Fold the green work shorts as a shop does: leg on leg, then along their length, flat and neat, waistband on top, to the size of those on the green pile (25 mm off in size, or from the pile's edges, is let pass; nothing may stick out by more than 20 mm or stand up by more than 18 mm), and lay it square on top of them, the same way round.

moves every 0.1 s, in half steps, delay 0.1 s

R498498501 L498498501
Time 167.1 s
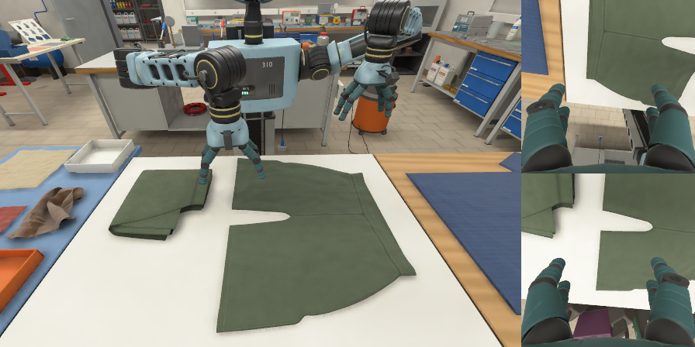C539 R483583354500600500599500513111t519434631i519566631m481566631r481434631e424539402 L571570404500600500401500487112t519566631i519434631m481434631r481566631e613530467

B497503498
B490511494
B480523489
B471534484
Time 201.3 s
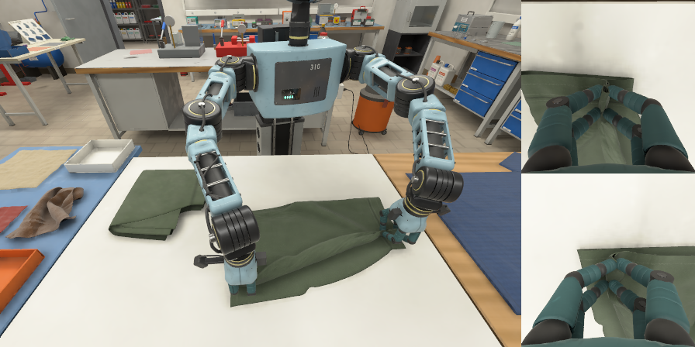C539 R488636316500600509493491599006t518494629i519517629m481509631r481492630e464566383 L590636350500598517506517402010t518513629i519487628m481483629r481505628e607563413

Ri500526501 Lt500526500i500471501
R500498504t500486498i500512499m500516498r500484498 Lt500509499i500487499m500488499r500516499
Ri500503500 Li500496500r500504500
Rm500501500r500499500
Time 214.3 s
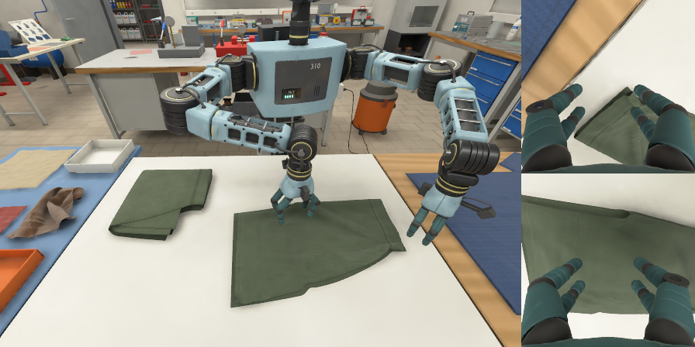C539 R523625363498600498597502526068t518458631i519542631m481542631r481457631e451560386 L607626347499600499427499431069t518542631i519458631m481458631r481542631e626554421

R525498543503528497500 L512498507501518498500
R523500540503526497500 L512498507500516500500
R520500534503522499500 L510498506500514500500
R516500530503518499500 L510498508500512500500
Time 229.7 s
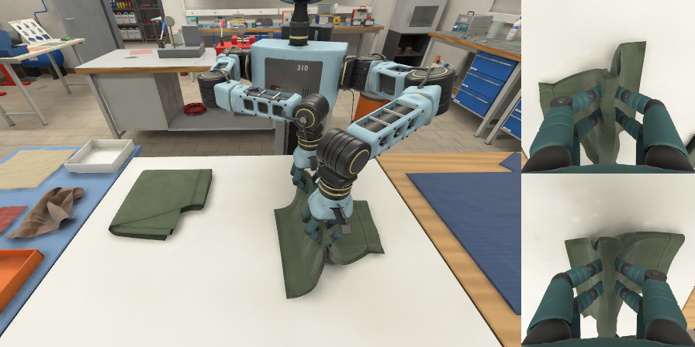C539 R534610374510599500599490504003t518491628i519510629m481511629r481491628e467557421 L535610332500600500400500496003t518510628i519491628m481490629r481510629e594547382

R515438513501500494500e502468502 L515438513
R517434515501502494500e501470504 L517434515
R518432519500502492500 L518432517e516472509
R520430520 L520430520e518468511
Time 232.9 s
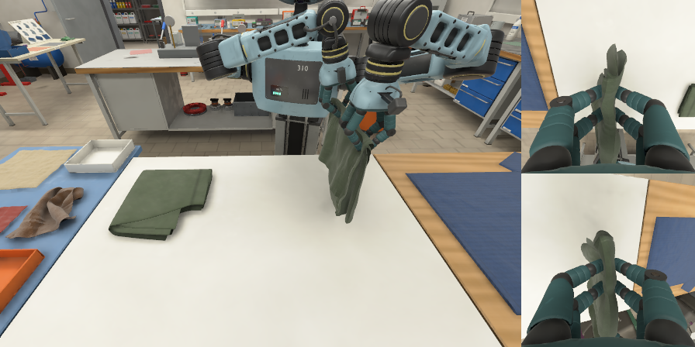C539 R554567401527596500596473501003t518491628i519511629m481512629r481491628e470540423 L554567359500600500400500499003t518510628i519491628m481490629r481510629e619533394

hold
R499498504
hold
hold
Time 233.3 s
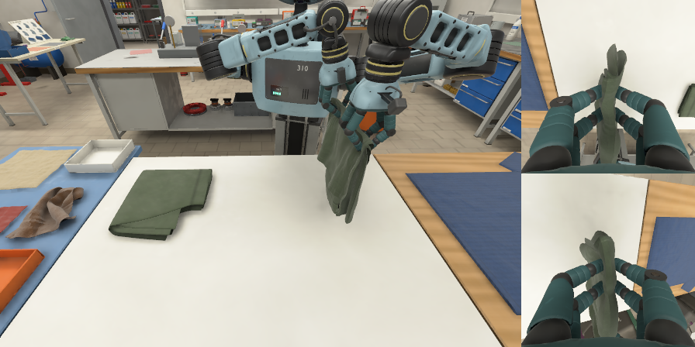C539 R554567401527596500596473501003t518491628i519511629m481512629r481491628e470540423 L554567359500600500400500499003t518510628i519491628m481490629r481510629e619533394

hold
hold
hold
hold
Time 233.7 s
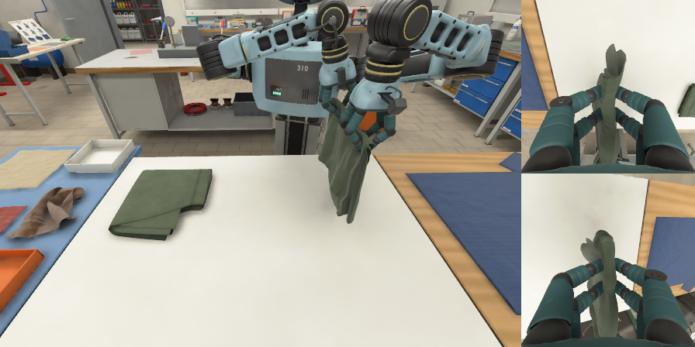C539 R554567401527596500596473501003t518491628i519511629m481512629r481491628e470540423 L554567359500600500400500499003t518510628i519491628m481490629r481510629e619533394

hold
hold
hold
hold
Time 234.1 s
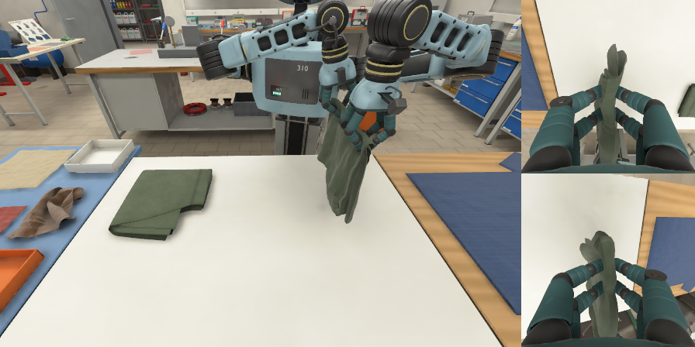C539 R554567401527596500596473501003t518491628i519511629m481512629r481491628e470540423 L554567359500600500400500499003t518510628i519491628m481490629r481510629e619533394

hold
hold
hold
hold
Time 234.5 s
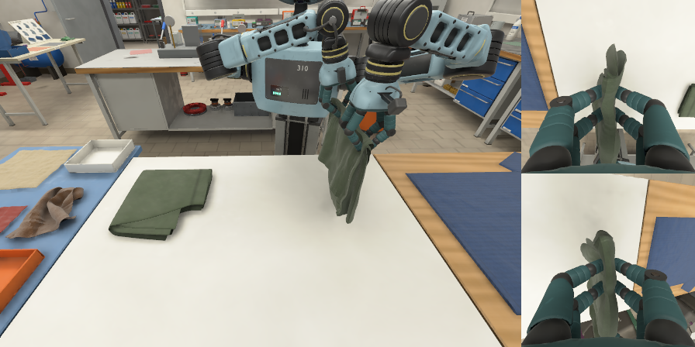C539 R554567401527596500596473501003t518491628i519511629m481512629r481491628e470540423 L554567359500600500400500499003t518510628i519491628m481490629r481510629e619533394

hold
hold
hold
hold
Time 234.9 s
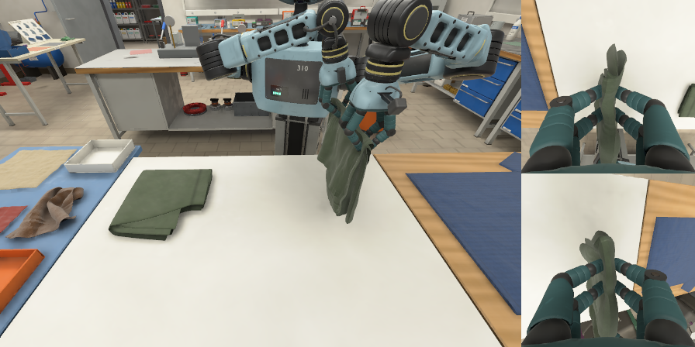C539 R554567401527596500596473501003t518491628i519511629m481512629r481491628e470540423 L554567359500600500400500499003t518510628i519491628m481490629r481510629e619533394

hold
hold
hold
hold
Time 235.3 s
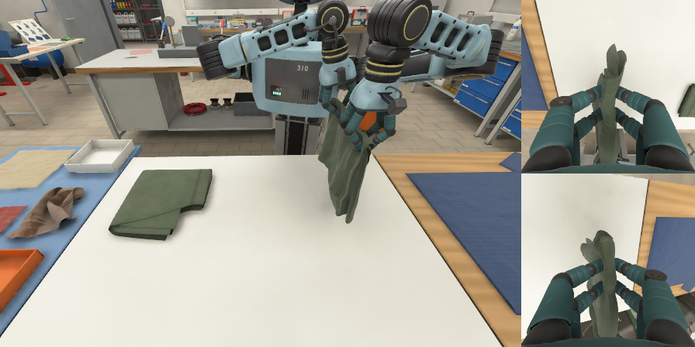C539 R554567401527596500596473501003t518491628i519511629m481512629r481491628e470540423 L554567359500600500400500499003t518510628i519491628m481490629r481510629e619533394

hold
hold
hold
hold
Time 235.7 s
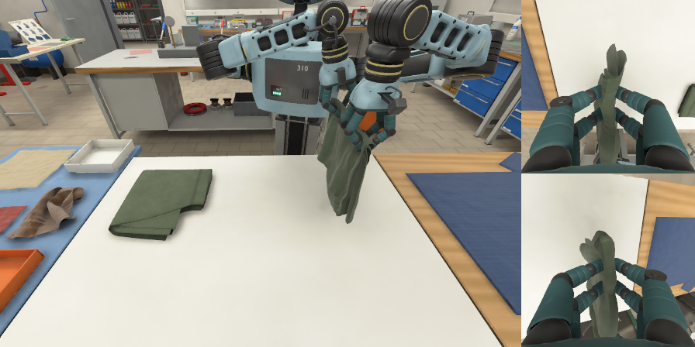C539 R554567401527596500596473501003t518491628i519511629m481512629r481491628e470540423 L554567359500600500400500499003t518510628i519491628m481490629r481510629e619533394

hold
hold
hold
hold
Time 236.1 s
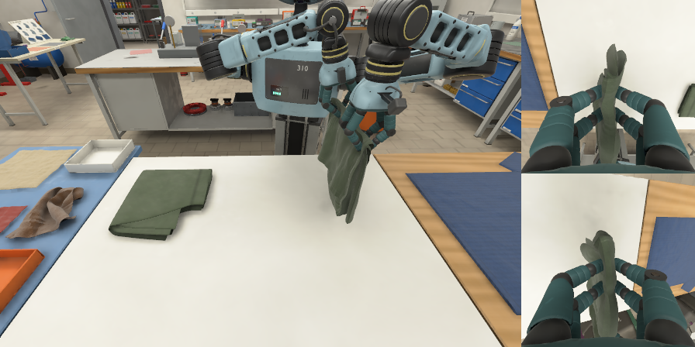C539 R554567401527596500596473501003t518491628i519511629m481512629r481491628e470540423 L554567359500600500400500499003t518510628i519491628m481490629r481510629e619533394

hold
B501496500
B503488500
B505478500
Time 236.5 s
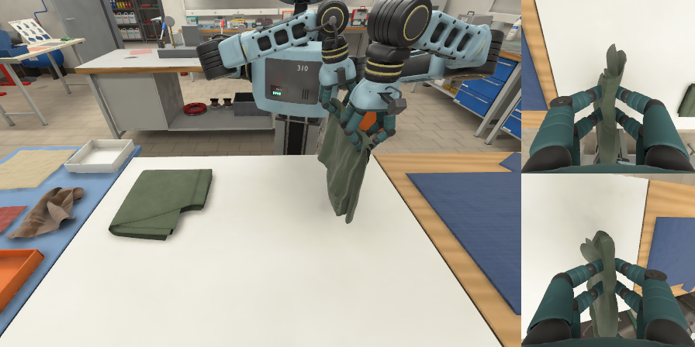C539 R553568401527596500596473501003t518491628i519511629m481512629r481491628e468540423 L553568359499600500400499498003t518510628i519491628m481490629r481510629e617533394

L491496504500502498500 B508467500
B510458500
B512449500
B514443500
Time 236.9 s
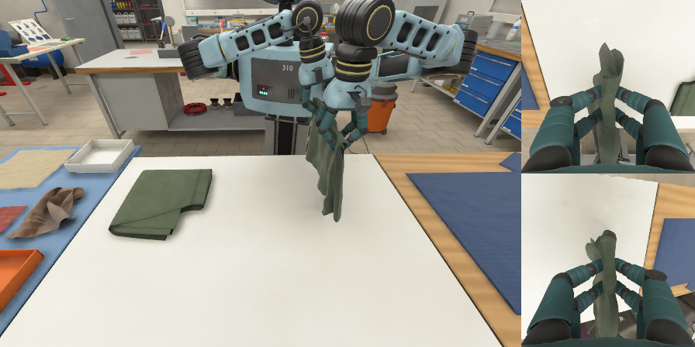C539 R535567403527596500596473501003t518491628i519511629m481512629r481491628e451540425 L535567361500600500400500499003t518510628i519491628m481490629r481510629e600533396

B515438500
L498498502 B516434500
Le500494502 B516432500
B517431500
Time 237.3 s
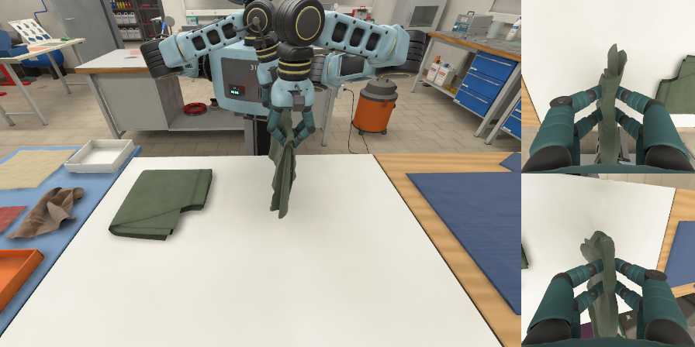C539 R507567406527596501596473501003t518491628i519511629m481512629r481491628e423540428 L508567364500600500400500499003t518510628i519491628m481490629r481510629e572533399

B517432500
B516434500
B515439500
B513445500
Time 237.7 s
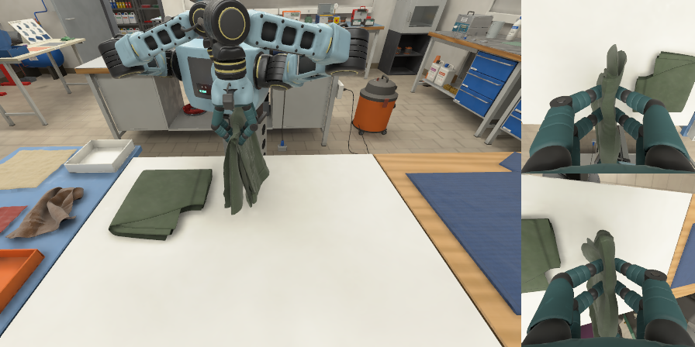C539 R479567409527596501596473501003t518491628i519511629m481512629r481491628e396539431 L479567367500600500400500499003t518510628i519491628m481490629r481510629e544532403

B511452501
B509460501
B508469500
B505479499
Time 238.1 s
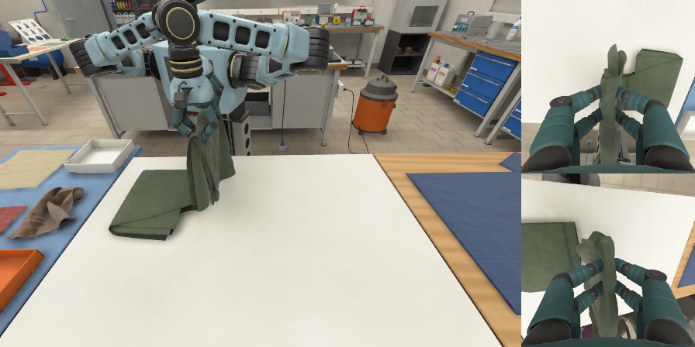C539 R461567411527596500596473501003t518491628i519511629m481512629r481491628e378539433 L462567369500600500400500499003t518510628i519491628m481490629r481510629e527532405

B503490500
hold
hold
hold
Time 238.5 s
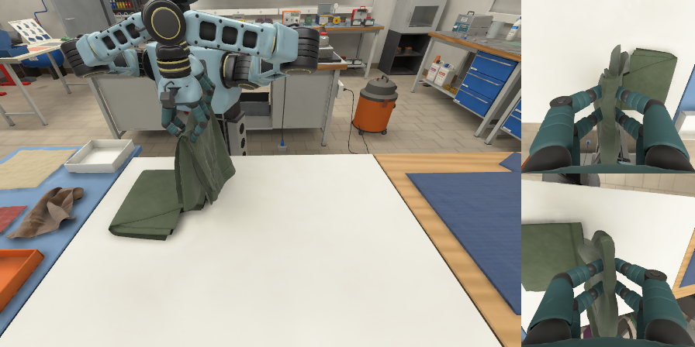C539 R459567411527596501596473501003t518491628i519511629m481512629r481491628e375539433 L460567369500600500400500499003t518510628i519491628m481490629r481510629e524532405

hold
hold
hold
hold
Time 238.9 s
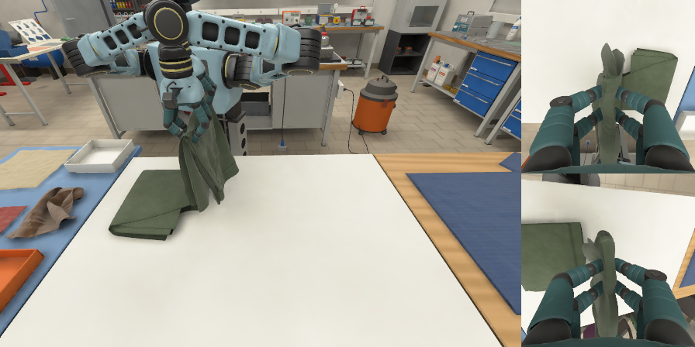C539 R459567411527596500596473501003t518491628i519511629m481512629r481491628e375539433 L459567369500600500400500499003t518510628i519491628m481490629r481510629e524532405

hold
hold
hold
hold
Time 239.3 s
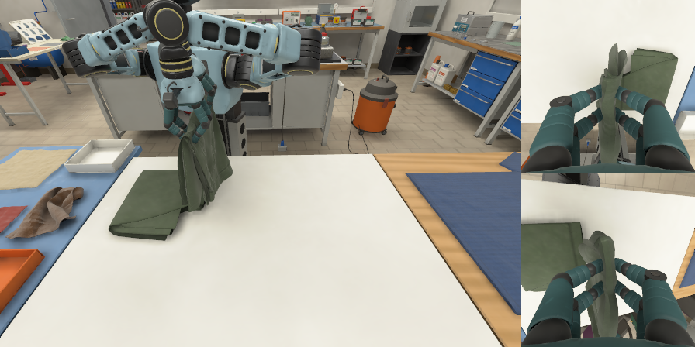C539 R459567411527596501596473501003t518491628i519511629m481512629r481491628e375539433 L460567369500600500400500499003t518510628i519491628m481490629r481510629e524532405

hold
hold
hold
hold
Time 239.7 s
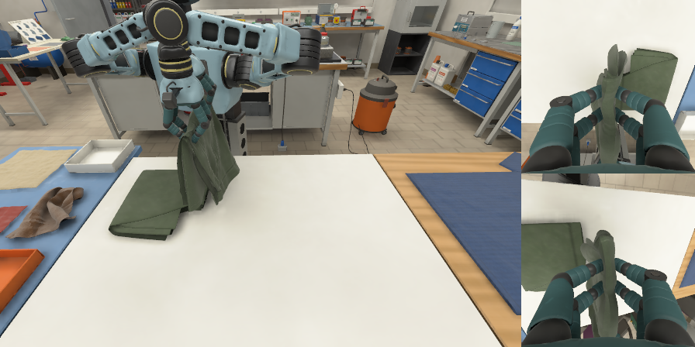C539 R459567411527596501596473501003t518491628i519511629m481512629r481491628e375539433 L460567369500600500400500499003t518510628i519491628m481490629r481510629e524532405

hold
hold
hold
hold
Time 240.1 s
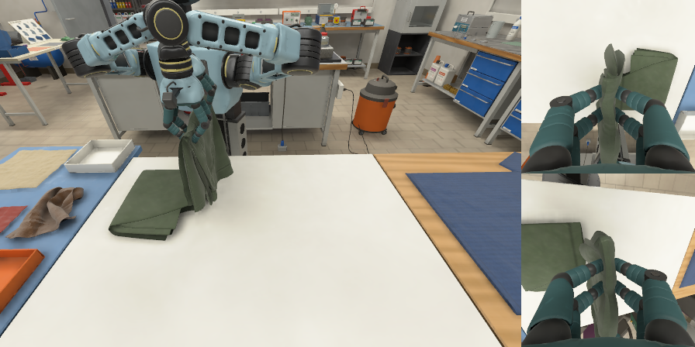C539 R459567411527596501596473501003t518491628i519511629m481512629r481491628e375539433 L460567369500600500400500499003t518510628i519491628m481490629r481510629e524532405

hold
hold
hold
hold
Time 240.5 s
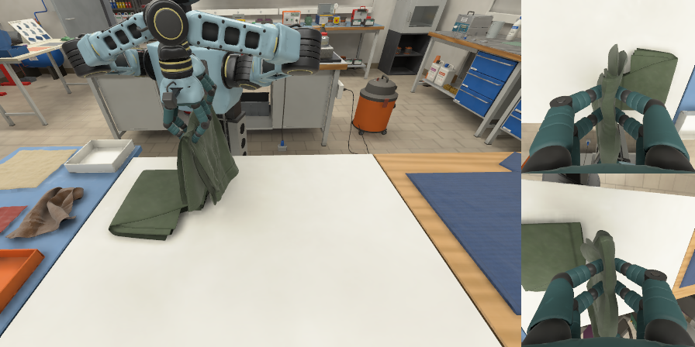C539 R459567411527596501596473501003t518491628i519511629m481512629r481491628e375539433 L460567369500600500400500499003t518510628i519491628m481490629r481510629e524532405

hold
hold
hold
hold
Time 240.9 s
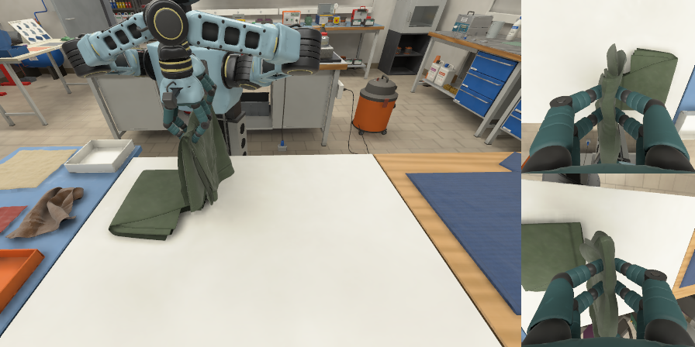C539 R459567411527596501596473501003t518491628i519511629m481512629r481491628e375539433 L460567369500600500400500499003t518510628i519491628m481490629r481510629e524532405

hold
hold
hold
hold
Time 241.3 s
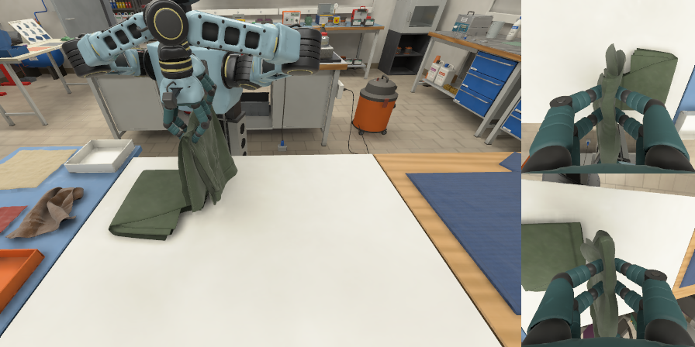C539 R459567411527596501596473501003t518491628i519511629m481512629r481491628e375539433 L460567369500600500400500499003t518510628i519491628m481490629r481510629e524532405

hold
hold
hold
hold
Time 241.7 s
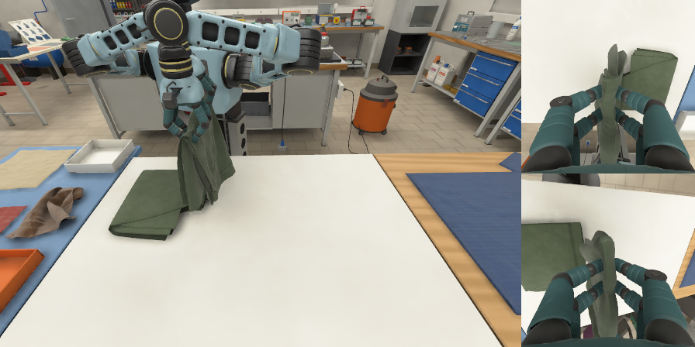C539 R459567411527596501596473501003t518491628i519511629m481512629r481491628e375539433 L460567369500600500400500499003t518510628i519491628m481490629r481510629e524532405

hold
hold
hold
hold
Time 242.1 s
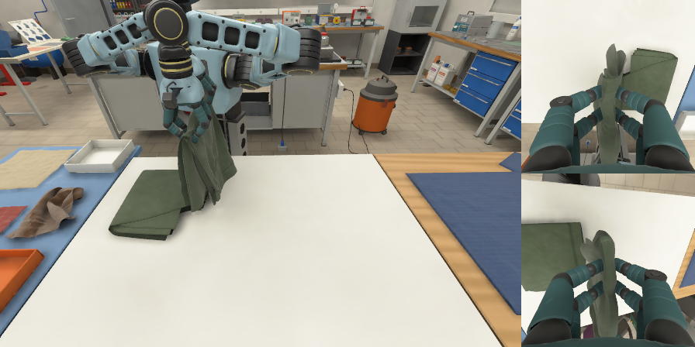C539 R459567411527596501596473501003t518491628i519511629m481512629r481491628e375539433 L460567369500600500400500499003t518510628i519491628m481490629r481510629e524532405

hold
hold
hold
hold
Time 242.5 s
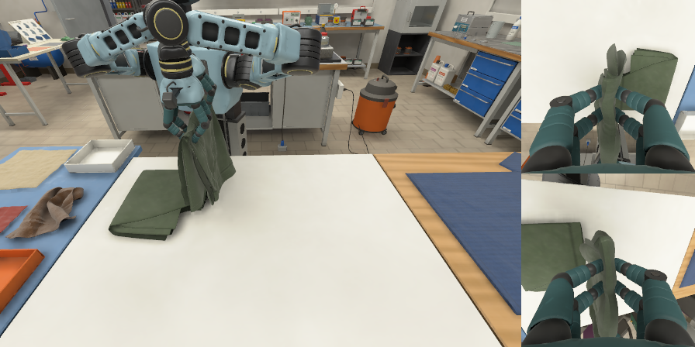C539 R459567411527596501596473501003t518491628i519511629m481512629r481491628e375539433 L460567369500600500400500499003t518510628i519491628m481490629r481510629e524532405

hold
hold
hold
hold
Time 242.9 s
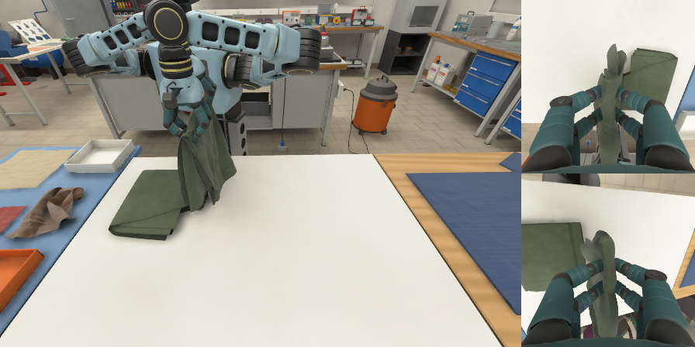C539 R459567411527596501596473501003t518491628i519511629m481512629r481491628e375539433 L460567369500600500400500499003t518510628i519491628m481490629r481510629e524532405

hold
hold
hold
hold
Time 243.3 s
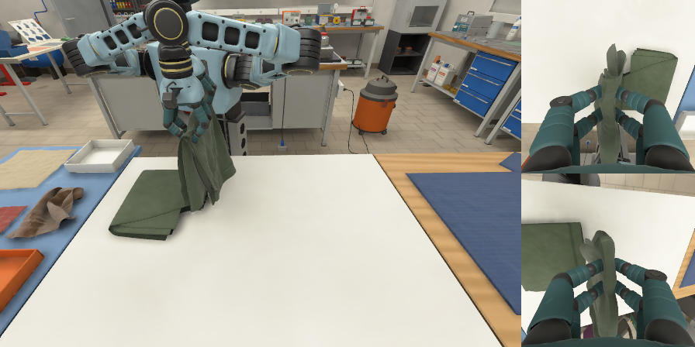C539 R459567411527596501596473501003t518491628i519511629m481512629r481491628e375539433 L460567369500600500400500499003t518510628i519491628m481490629r481510629e524532405

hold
R499504504 L497502505
R497508505 L497508505
R495514507 L495514507
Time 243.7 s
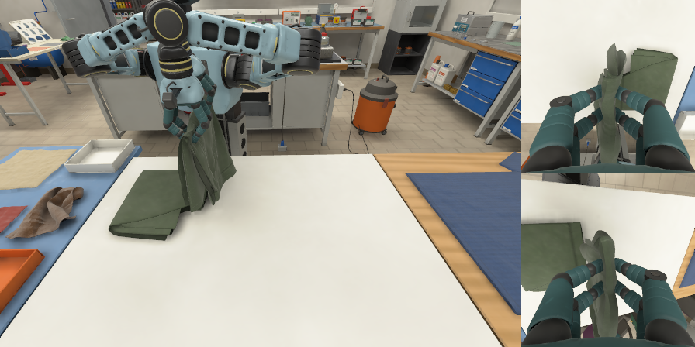C539 R459568411527596501596473501003t518491628i519511629m481512629r481491628e375540433 L459568369500600500400500499003t518510628i519491628m481490629r481510629e524532405

R493516507500502498500 L495516507
R494520509 L493518507
R494522509 L493520507
R492524510 L493522507
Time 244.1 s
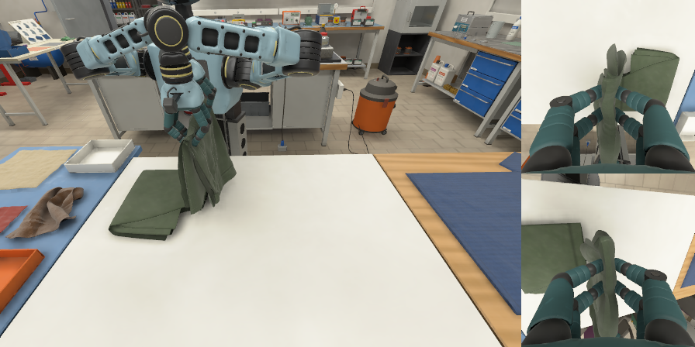C539 R458571412528596500596472501003t518491628i519511629m481512629r481491628e373541433 L459571370500600500400500499003t518510628i519491628m481490629r481510629e524533404

R491524508 L492526510
R490526510 L490526510
R490528510 L487528509
R485530509 L487528509
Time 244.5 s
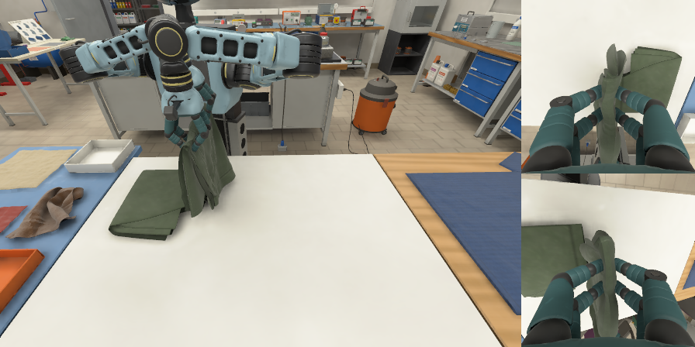C539 R457575413528596500596472501003t518491628i519511629m481512629r481491628e371544432 L457575371500600500400500499003t518510628i519491628m481490629r481510629e525535404

R483530509 L483530507
R479532508500498498500 L481530508500500498500
R477532509 L477532509
R475534507 L475534507
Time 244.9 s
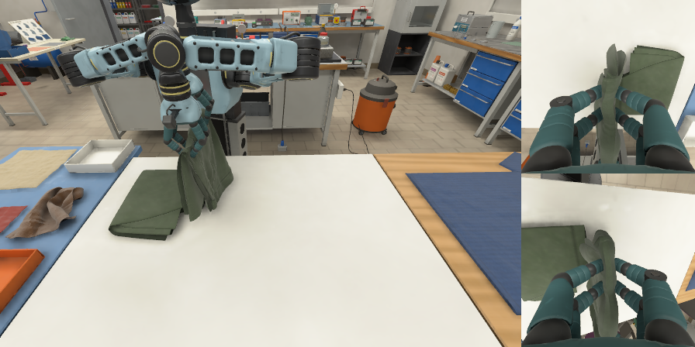C539 R454580413528596500596472501003t518491628i519511629m481512629r481491628e367547432 L455580371501600500400501499003t518510628i519491628m481490629r481510629e523536403

R471536508500500498500 L473536507
R469538506 L469536506
R467538507 L466538505500500498500
R464540505502500498500 L462538505
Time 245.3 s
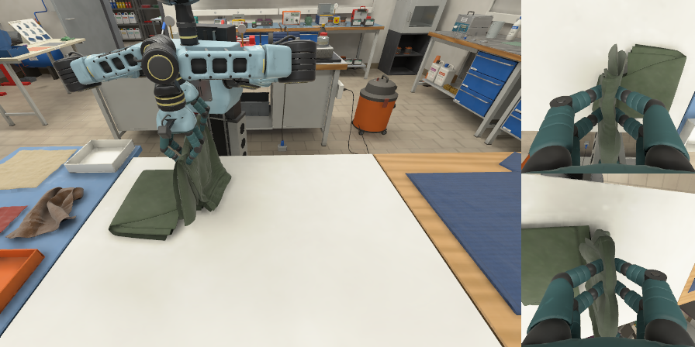C539 R450586414529596500596471501003t518491628i519511629m481512629r481491628e362551433 L451586372501600500400501499003t518510628i519491628m481490629r481510629e520537401

R460540504 L462540503
R458540504501500496500e454522513 L460540504e464502485
R458540504 L460538502
R458538504 L460536502500500498500
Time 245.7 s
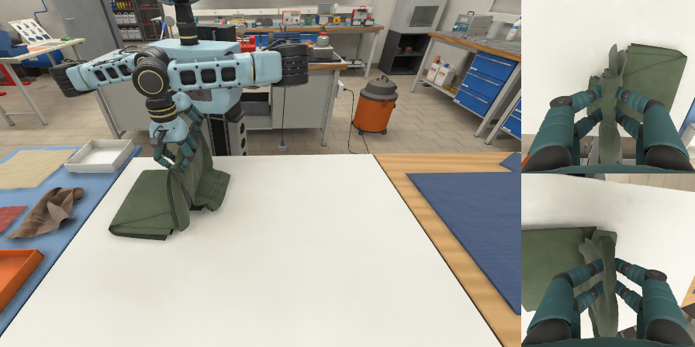C539 R444593414531595500595469501003t518491628i519511629m481512630r481491628e355555435 L445593372502600500400502499003t518510628i519491628m481490629r481510629e515538398

R458536504500500498500 L460536502
R458534502500500498500 L458534502
R458534502 L458532502
R460532502500500498500 L458532502500500498500
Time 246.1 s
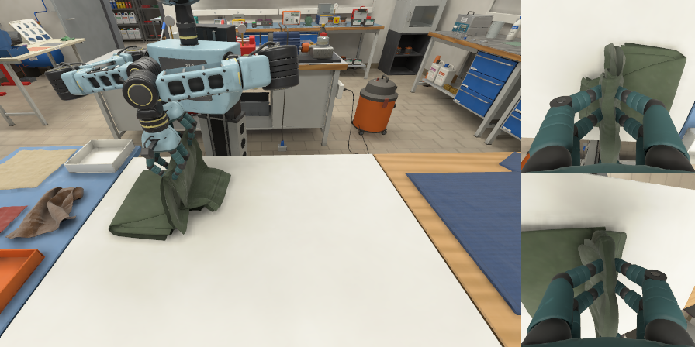C539 R438598414532595500595468501003t518491628i519511629m481512630r481491628e349558438 L438598372503600500400503499003t518510628i519491628m481490629r481510629e509539396

R460532504500500498500 L460532502
R460532504 L462530501
R460530504500500498500 L462528503
R464528503 L464526503
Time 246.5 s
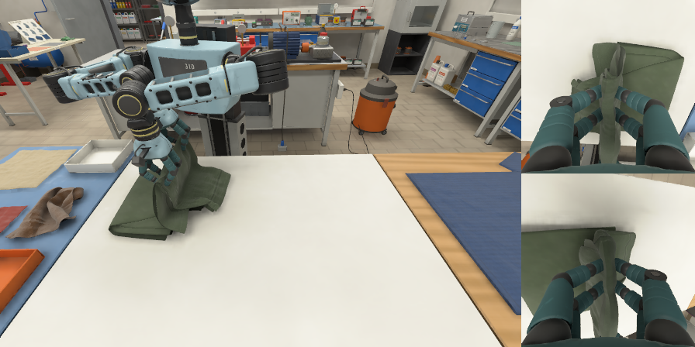C539 R431604414532595500595468501003t518491628i519511629m481512630r481491628e343561441 L432603372504600500400504499003t518510628i519491628m481490629r481510629e503540394

R466526503500500498500 L466524503500500498500
R468522502500500498500 L468522502
R470522502 L470520502
R474518503500500498500 L474518501
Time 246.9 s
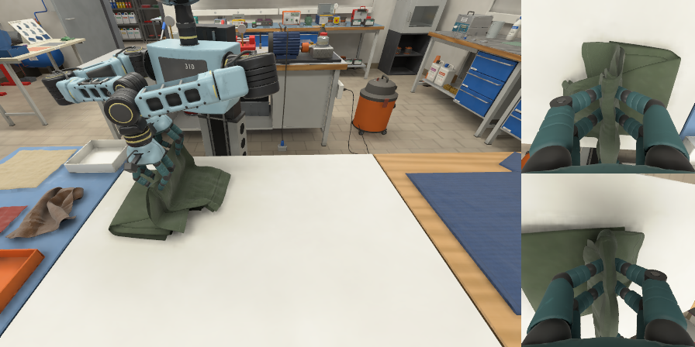C539 R426608414534594500594466501003t518491628i519511629m481512630r481491628e338564444 L427607372505600500400505500003t518510628i519491628m481490629r481510629e497542393

R478516502 L478516502
L486510501
R492506502
hold
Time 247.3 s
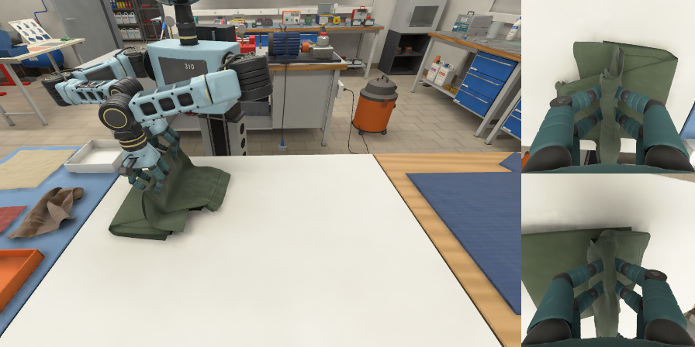C539 R424610414534594500594466501003t518491628i519511629m481512630r481491628e336565446 L424610372505600500400505500003t518510628i519491628m481490629r481510629e494543392

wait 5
L498498502
hold
hold
hold
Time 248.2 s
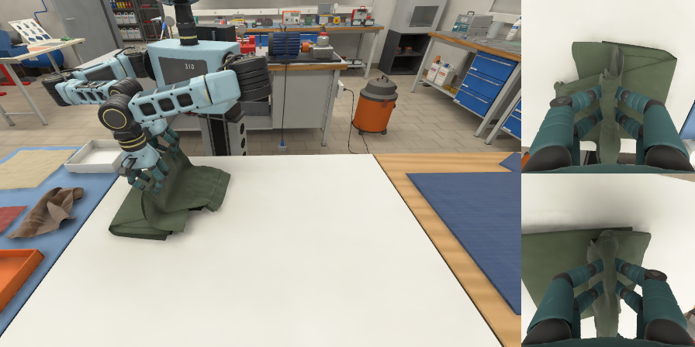C539 R423610414534594500594466501003t518491628i519511629m481512630r481491628e336565446 L424610372505600500400505500003t518510628i519491628m481490629r481510629e494543392

hold
R496502503 L496502503
R493506504500500498500 L494504503500498498500
R489510504 L488510502
R484512503 L484512503
R480514504499498496500 L480514504
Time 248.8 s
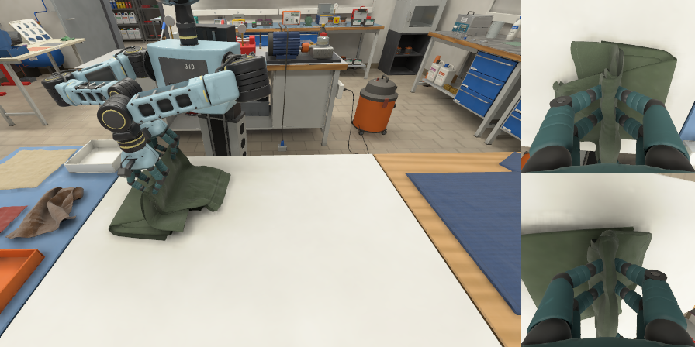C539 R422611414534594500594466501003t518491628i519511629m481512630r481491628e335566448 L423611372506600500400506499003t518510628i519491628m481490629r481510629e492544392

R476518505 L478516502
R474520505501498496500 L476518503500500498500
R472522503i500461469 L474522503
R470524504499500496500 L472524503500498498500
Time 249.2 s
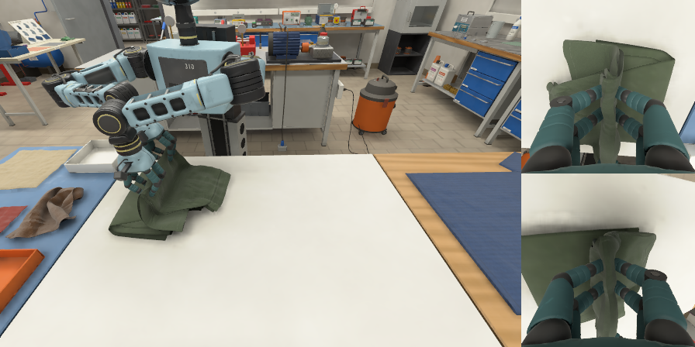C539 R419614414536593500593464502003t518491628i519511629m481512630r481491628e332568451 L419613372507600500400507499003t518510628i519491628m481490629r481510629e488545392

R468526504499500496500 L470526504500498498500
R466526505499498496500 L468524504500498498500
R464526505499498496500 L466526505
R464526505499498494500 L466526505500498498500
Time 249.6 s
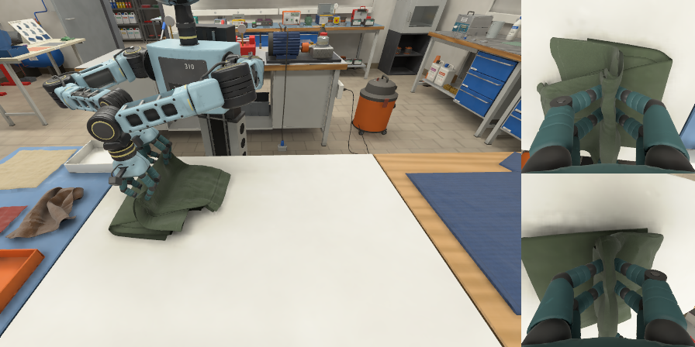C539 R414618414538593500592462502003t518491628i519511629m481512630r481491628e328570456 L414617372508600500400508498003t518510628i519491628m481490629r481510629e482548392

R464526505 L466526503
R464526503499500496500 L466526503500498498500
R464526503499500496500 L466524503
R466524503 L468522504498500498500
